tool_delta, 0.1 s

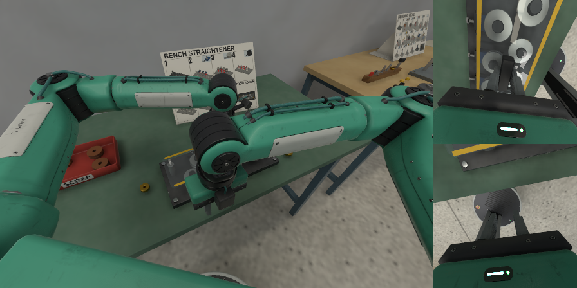R 0 393 180, 0 100 0, 90 0 43, 34. L 15 430 385, 0 100 0, 43 0 -90, 22. Camera 525, 0 72 69, 100 0 0

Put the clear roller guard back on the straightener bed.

R500500501 L500500502500500500516
